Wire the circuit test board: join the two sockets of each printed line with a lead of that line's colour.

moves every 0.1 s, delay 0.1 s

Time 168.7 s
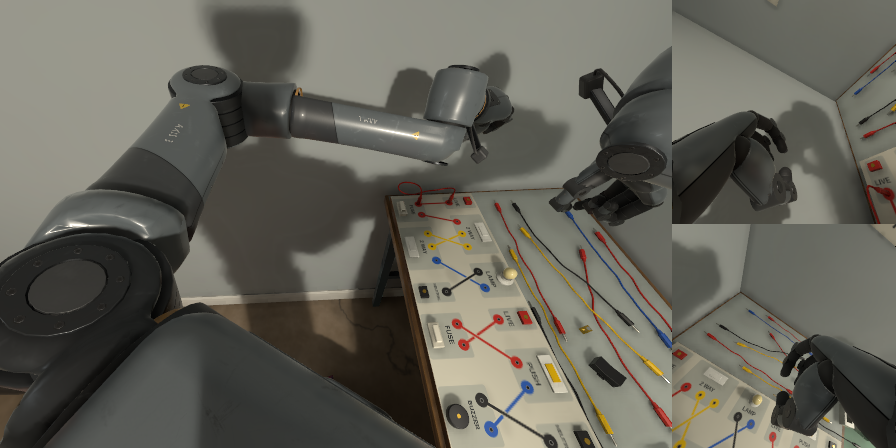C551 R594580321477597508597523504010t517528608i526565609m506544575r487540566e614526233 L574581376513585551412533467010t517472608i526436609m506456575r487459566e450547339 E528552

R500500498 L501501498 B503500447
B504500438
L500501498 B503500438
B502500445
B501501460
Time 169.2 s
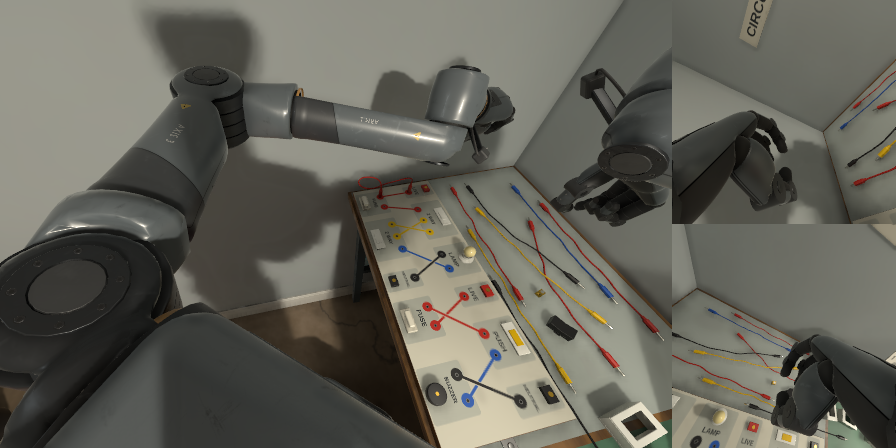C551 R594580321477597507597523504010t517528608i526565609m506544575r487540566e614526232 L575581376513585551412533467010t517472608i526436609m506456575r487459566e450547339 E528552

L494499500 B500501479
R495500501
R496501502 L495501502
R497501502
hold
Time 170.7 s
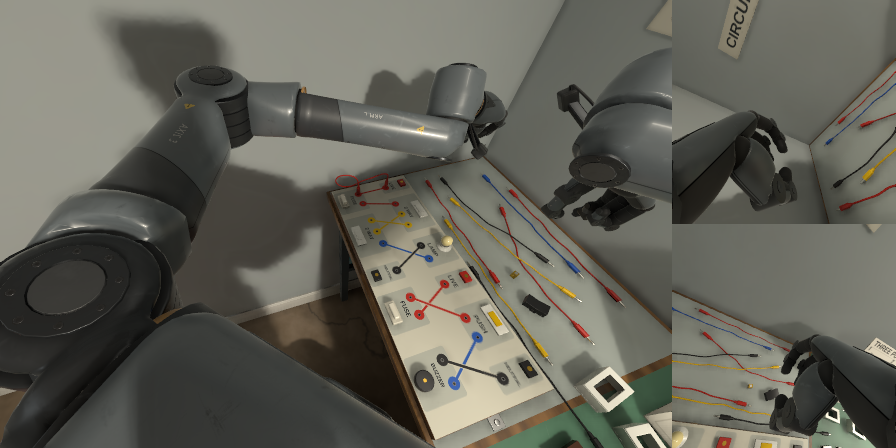C551 R594585320485599501599515500020t517521608i526572609m506544575r487540566e613528238 L573587380507589544411526462010t517472608i526436609m506456575r487459566e452547339 E528552

R501540495494500493500t500485514i501514514 L493542529493498504500
R502540495495500494500t500491509e501516507 L493542528494499503500e535512496
R502540496495500494500t500496504i500503503e500516507 L494541528494499502500
R503540497495499494500e500519507 L494541528494499502500
R504540498495498494500t500498501e500519506 L493541526494500503500
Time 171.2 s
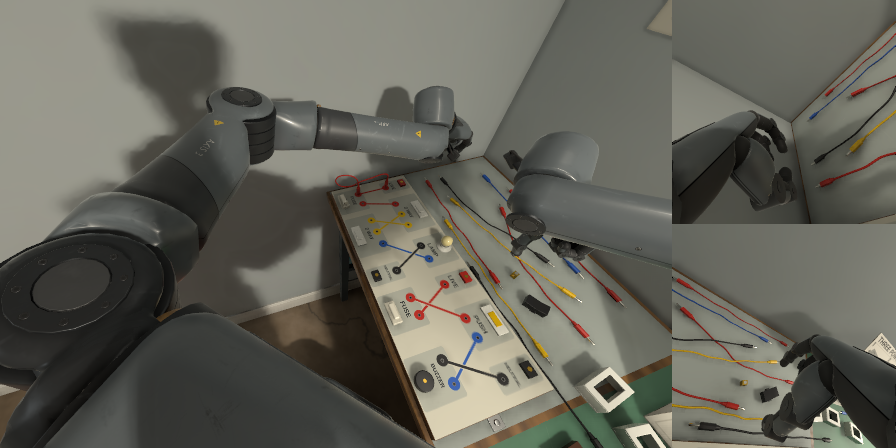C551 R596606317498599488600502498048t517503623i528591625m506544575r487540566e612536246 L570610396499595531411513456010t517472608i526436609m506456575r487459566e460554338 E528552

R503533498496497494500t500498500 L495536520494501503500
R501522498497498495500t500499500 L496527511494501502500
R499511499498499497500 L496514502496500501500
hold
L495499496
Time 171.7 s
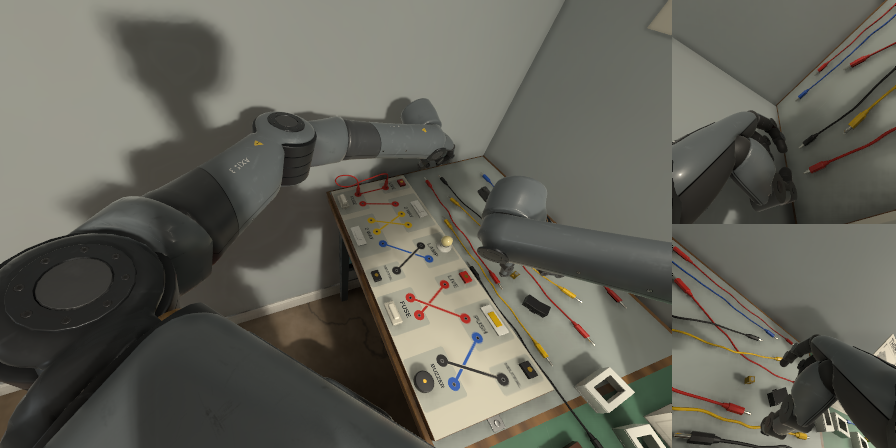C551 R599621316507598481600493502050t517501624i528591625m506544575r487540566e610543251 L569627405494598519411504455010t517472608i526436609m506456575r487459566e473560334 E528552

hold
hold
hold
R499501499
L496499495
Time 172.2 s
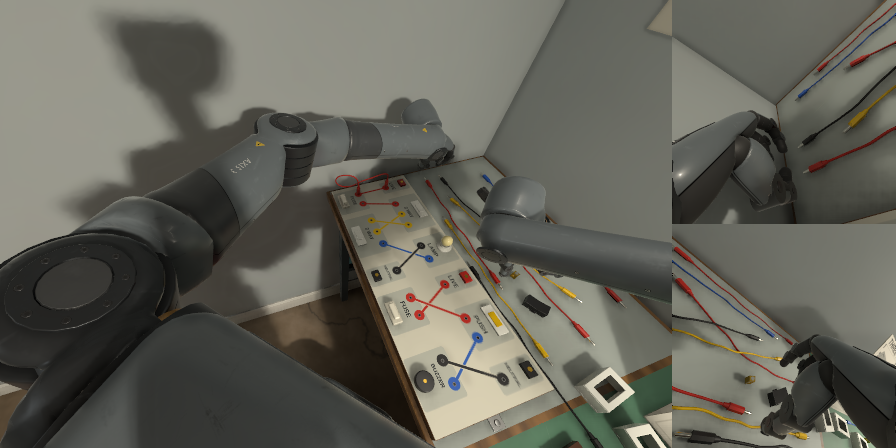C551 R599621316508598481600493502050t517501624i528591625m506544575r487540566e610543251 L569627405494598519411504455010t517472608i526436609m506456575r487459566e474560334 E528552

hold
R498500500 L496499496
hold
hold
R497510505502500497500
R496519509504500494500
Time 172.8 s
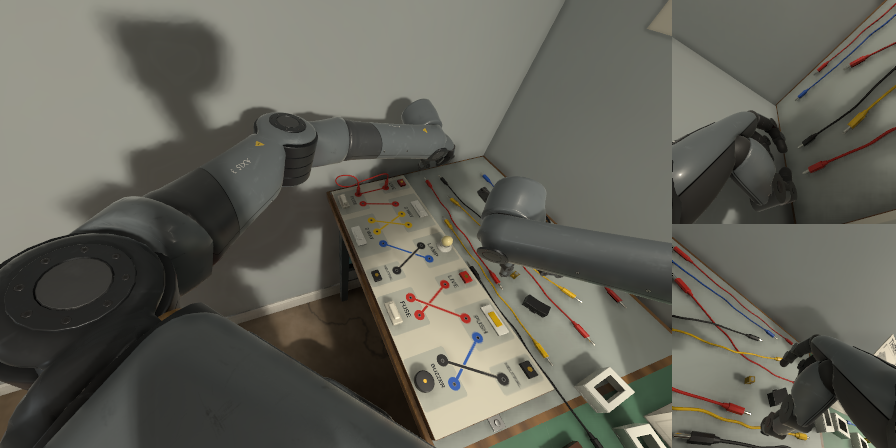C551 R599621316507598481600493502050t517501624i528591625m506544575r487540566e610543251 L569627405494598519411504455010t517472608i526436609m506456575r487459566e474560334 E528552

R496525509504501493500
R496527507503501493500 L496500497
R497523504502500496500e496511505
R499517501
R504509501
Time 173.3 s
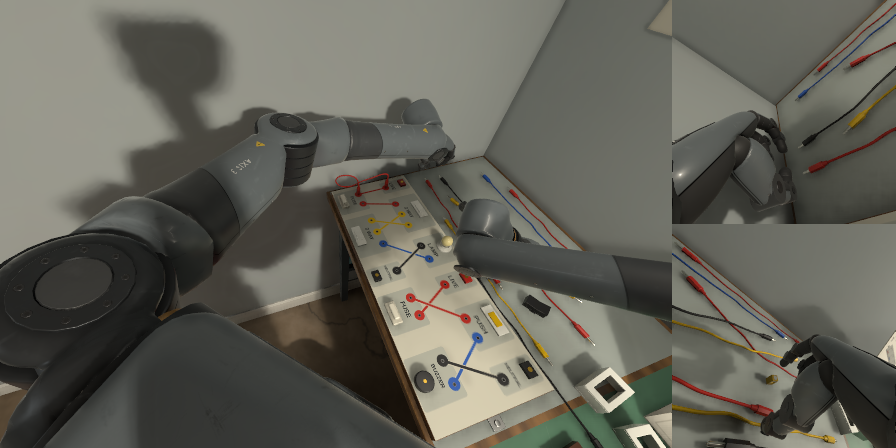C551 R599634320518597486598482500050t517501624i528591625m506544575r487540566e606551258 L569627405494598519411504455010t517472608i526436609m506456575r487459566e474561333 E528552

R510504501
R513502502
R513502502
R511502502t502505501
R508502501t502506501
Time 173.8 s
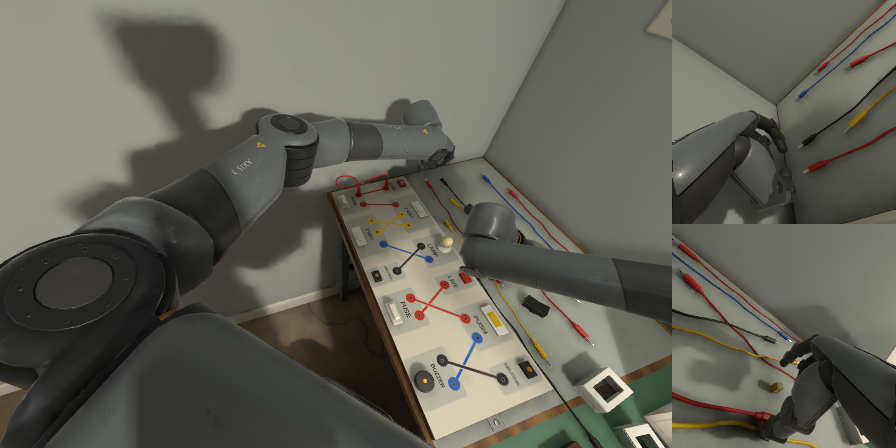C551 R604636322517598487599483501055t515497623i528591625m506544575r487540566e607552257 L569628405494598520411504455010t517472608i526436609m506456575r487459566e475561334 E528552

R504501500t503507501
Rt503508501
Rt503508501
Rt502507501
hold
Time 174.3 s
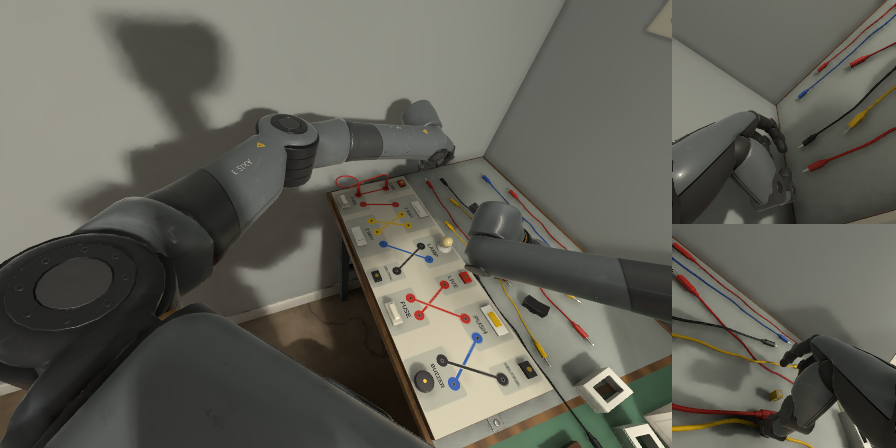C551 R606636323517598487599483501052t517500623i528591625m506544575r487540566e607552256 L569628405494598520411504455010t517472608i526436609m506456575r487459566e474561334 E528552

hold
hold
hold
R499491499499501500500t501502500i500499500
R498480498498502501500t500500499i500493493
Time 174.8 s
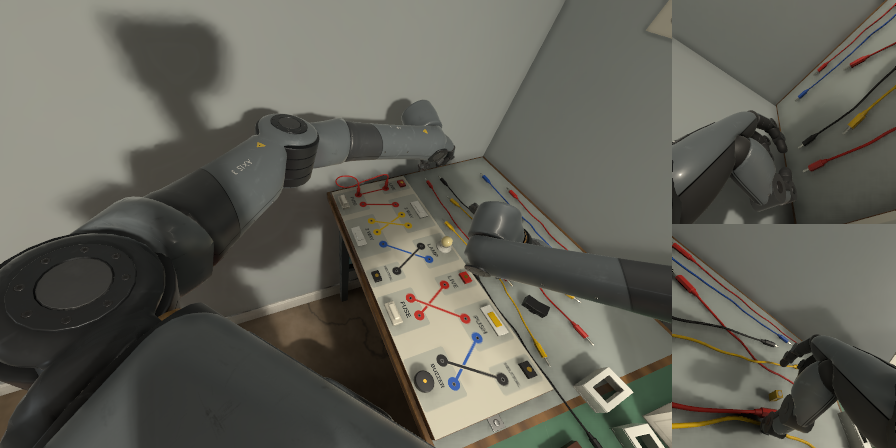C551 R606636323517598487599483501050t517502624i528591625m506544575r487540566e607552256 L569628405494598520411504455010t517472608i526436609m506456575r487459566e475561334 E528552

R490473494496504504500t499498500i499489487
R483473489495505507500t499497500i499489485
R484488487496503507500i499490491e505491491
R488505489498501506500i499490496
R493508493499501504500i499490499
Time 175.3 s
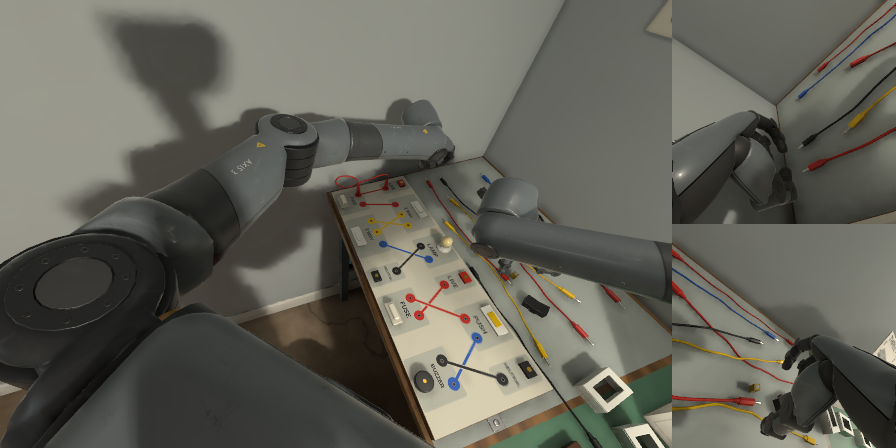C551 R601625318508598480600491496043t517500624i527576610m506544575r487540566e609546254 L569628405494598519411504455010t517472608i526436609m506456575r487459566e474561334 E528552

Rt500505500i500498499
Rt501522498i499491496m500500498r500500498
Rt500505495i500496500m500500501r500500501
Rt500505487m500500501r500500501
Rt500504486m500500501
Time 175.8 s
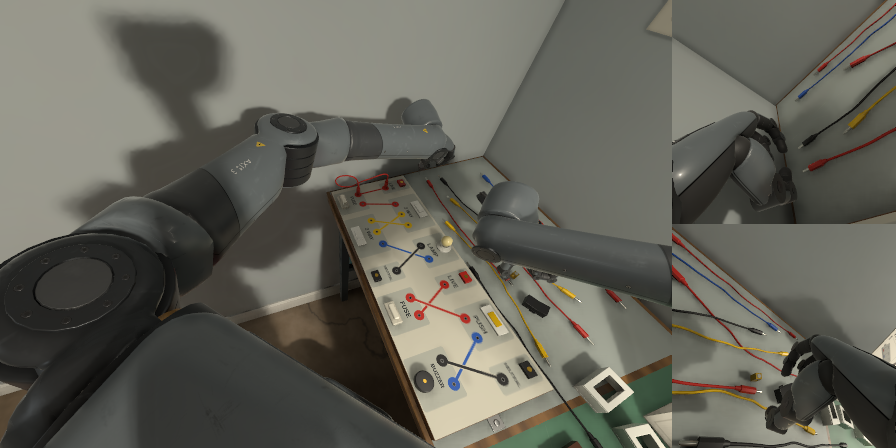C551 R600627316504598479600495495023t517514622i526564607m506544574r487540566e609546253 L569627405494598519411504455010t517472608i526436609m506456575r487459566e474561334 E528552

Rt500508490
Rt500508495
Rt500506498
Rt500505499
Rt500504500
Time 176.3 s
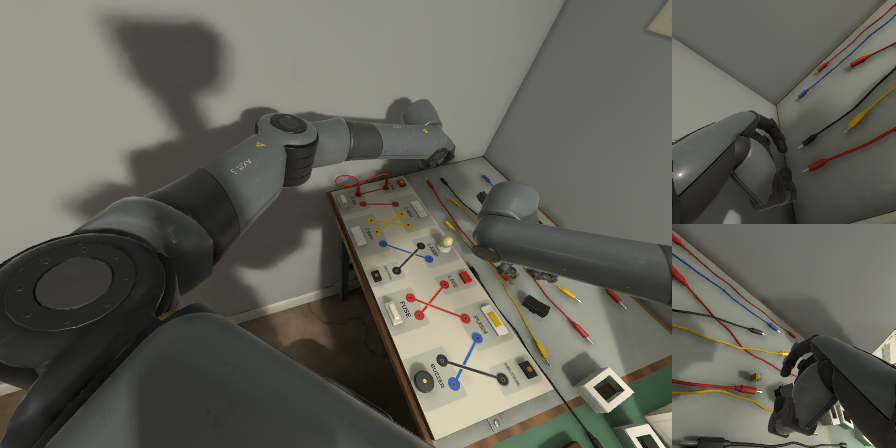C551 R600627316504598479600495495016t517522608i526564609m506544575r487540567e609546253 L569627405494598519411504455010t517472608i526436609m506456575r487459566e474561334 E528552

R498499500t500499500i501506500
R499492500500499501500t500492500i501511500
R500484501499497502500t499486505i501516505
R507484505499494502500t499484511i501517512
R513490508499491501500t500485514i501516514
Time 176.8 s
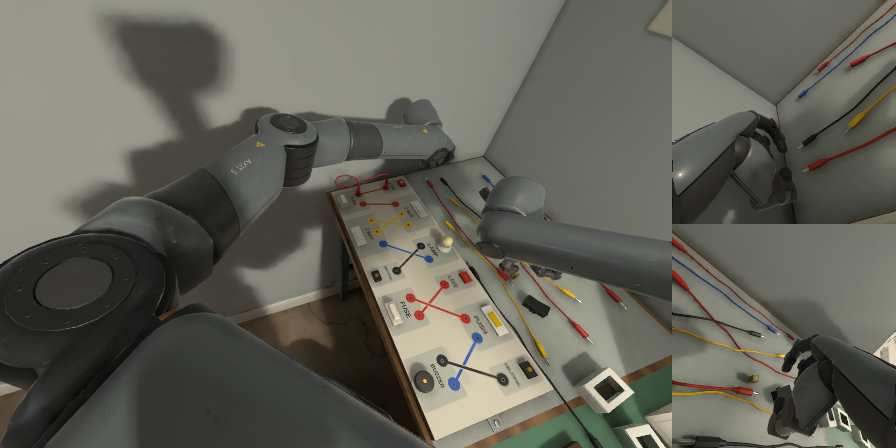C551 R600623317503598479600496498026t517517609i527575610m506544575r487540567e609544252 L569627405494598519411504455010t517472608i526436609m506456575r487459566e474561334 E528552

R513500507501491501500
R509508505502492500500
R503508502i500500501
Rt500499501
R498501499500500500500t500498501
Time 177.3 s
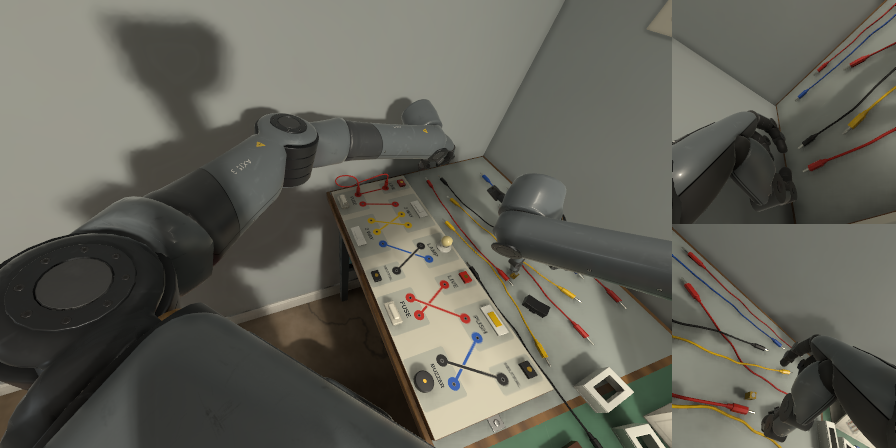C551 R606623320505598480599497512049t517502623i528592624m506544575r487540567e611543249 L569627405494598519411504455010t517472608i526436609m506456575r487459566e474561334 E528552

hold
R498502500501500499500
R496509503503499496500
R494516506504497493500
R493521506505497491500
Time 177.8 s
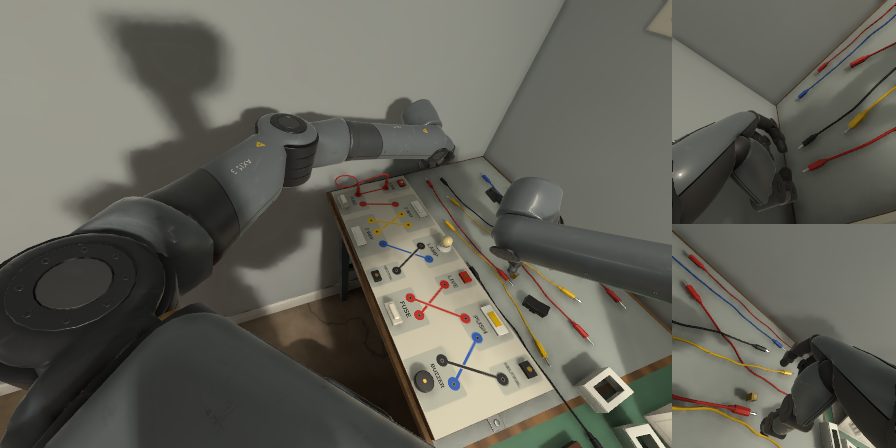C551 R606625321508598483599494512051t517500624i528591625m506544575r487540567e611544250 L569627405494598520411504455010t517472608i526436609m506456575r487459566e474561334 E528552

R494523505505497491500e496515507
R496522502503498495500e497511505
R498516501
R503509501
R507504502
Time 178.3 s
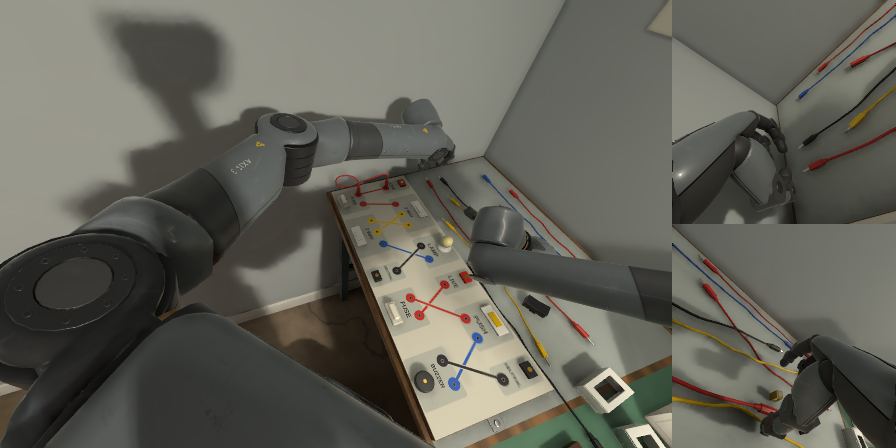C551 R605635323519597489597482516051t517500624i528591625m506544575r487540567e608550255 L569627405494598520411504455010t517472608i526436609m506456575r487459566e474560334 E528552

R507502502
R506502502t501503500
R505502502t501504500
R504502501t501505500
hold
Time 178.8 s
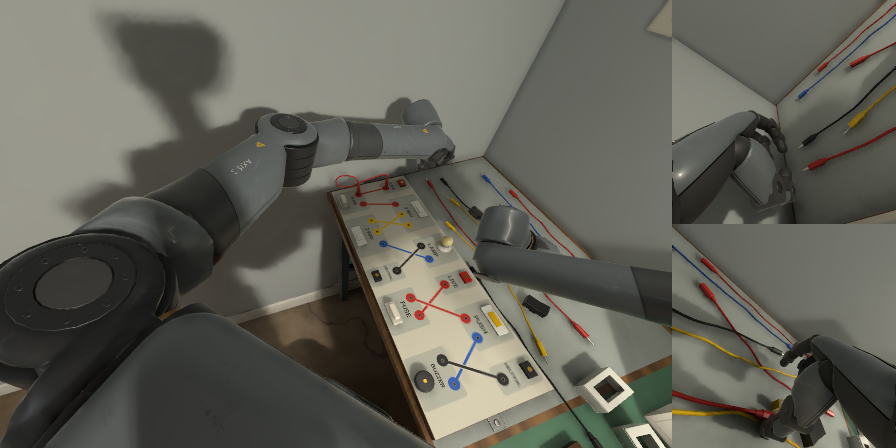C551 R608636325519598489597483516053t516498623i528591625m506544575r487540567e608551254 L569627405494598520411504455010t517472608i526436609m506456575r487459566e474561334 E528552

Rt501505500
hold
hold
Rt501503501
hold
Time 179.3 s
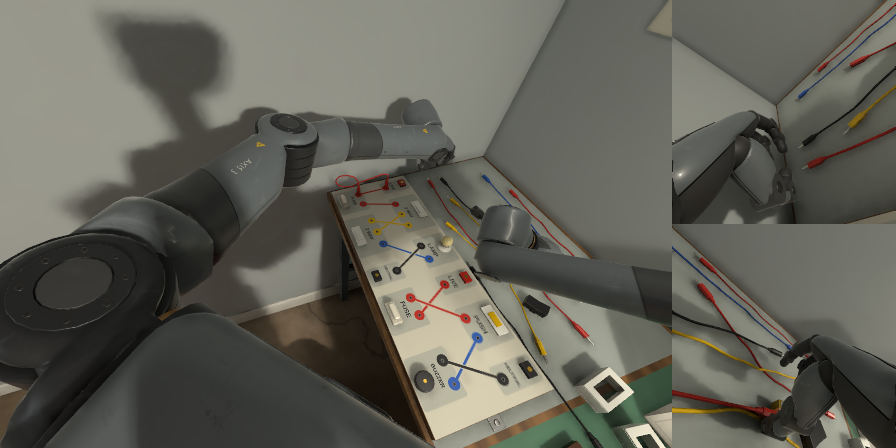C551 R609636325519598489597483516050t516501623i528591625m506544575r487540567e609551254 L569627405494598520411504455010t517472608i526436609m506456575r487459566e474561334 E528552

R499495499t501506497i500493493
R498485499499502500500t500507495i499487485
R494476496497503503500t500499500i499488486
R488471491495504505500i499490492
R485479487495504506500i499490498e504488492
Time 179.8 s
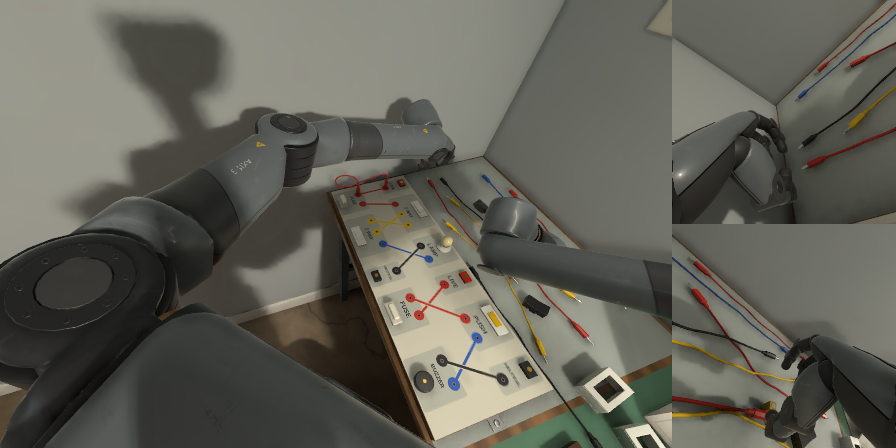C551 R608630324517598487598485514038t517507620i527578611m506544575r487540567e609548253 L569627405494598519411504455010t517472608i526436609m506456575r487459566e474561334 E528552

R487499487496502507500i499490499
R491509490498500505500t500508497i500498498m500500499r500500499
R496506495499500502500t501522493i499492496m500500497r500500497
Rt500504493i500497500m500499500r500499500
R498500500t500502488m500500501r500500501
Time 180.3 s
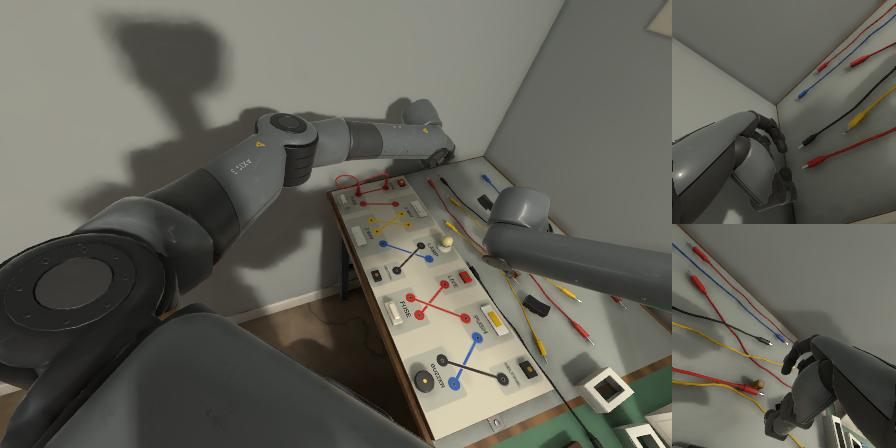C551 R603627319508598481599495512026t517513620i526567607m506544574r487541566e610545250 L569627405494598519411504455010t517472608i526436609m506456575r487459566e474560334 E528552

Rt500503490
Rt500508493i500500501
Rt500508498
hold
Rt500504500
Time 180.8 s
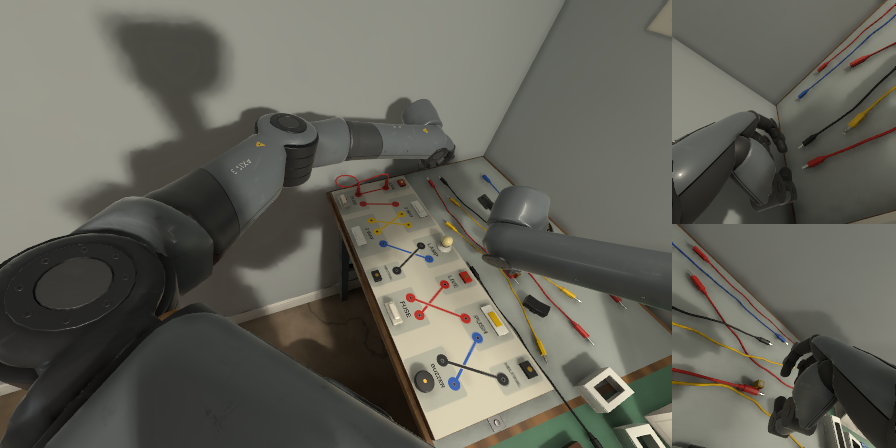C551 R603627319507598481599495512016t517522608i526565609m506544575r487540567e610545250 L569627405494598519411504455010t517472608i526436609m506456575r487459566e474560334 E528552

Rt500504500
Rt500504500 L496500496501500500500
Rt500506497i499493496m500500499r500500499 L497503495507500501500
Rt500500499i500500499m500500501r500499500 L499508492513500503500
Rt500499500i500502501m500500501r500500501 L501512491516500503500
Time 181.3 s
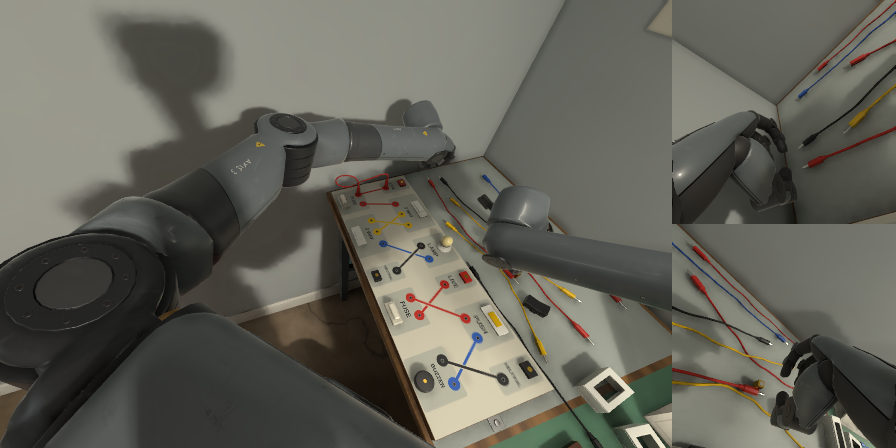C551 R603627319507598481599495512008t517529607i525563608m506544575r487540566e610545250 L569628405494597524411505455010t517472608i526436609m506456575r487459566e473561334 E528552

Rr500500501 L502515490517500503500
Rt500500501 L501518490517501503500
Rm500500499 L501518491516501504500
L500517493516500504500
L500514494516501503500
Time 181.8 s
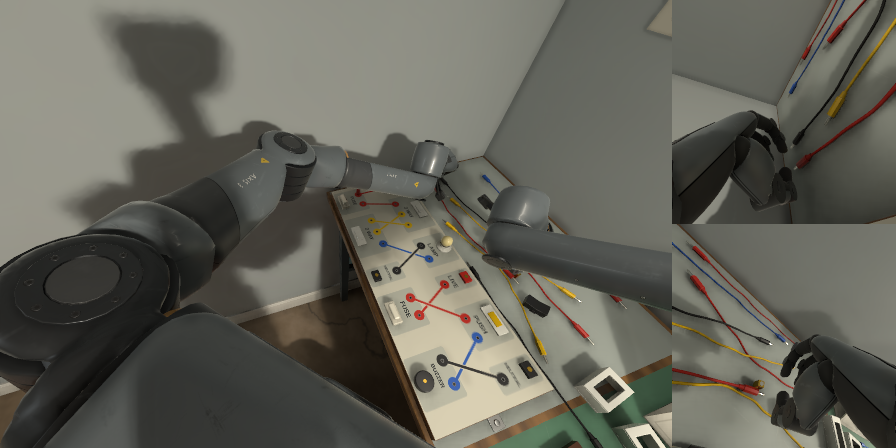C551 R603627319507598481599495512010t517528608i526564609m506544575r487540567e610545250 L572635402488585552410512459010t517472608i526436609m506456575r487459566e473569332 E528552

L498513496511501502500
L497512497
L496512498
L495510499
L496506498
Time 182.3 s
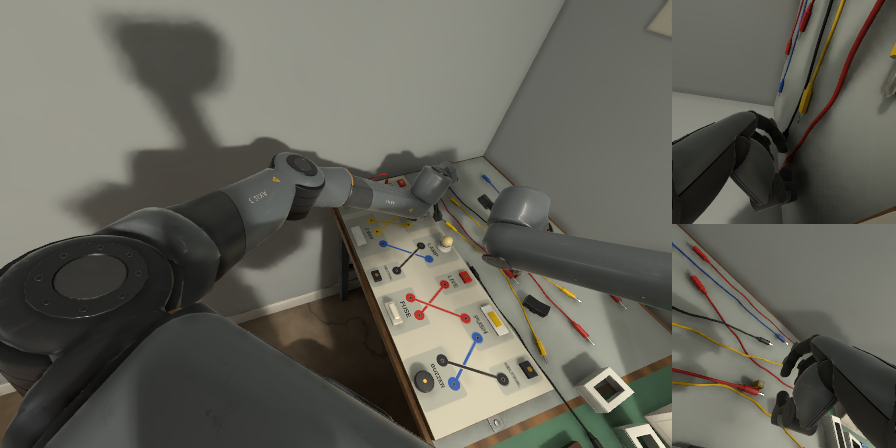C551 R603627319508598481599495512009t517528608i526564609m506544575r487540567e610545250 L573642401485575564409515461010t517472608i526436609m506456575r487459566e475575329 E528552

hold
hold
hold
L496502498t501499500i500502500
L497501498t501496500i500505500
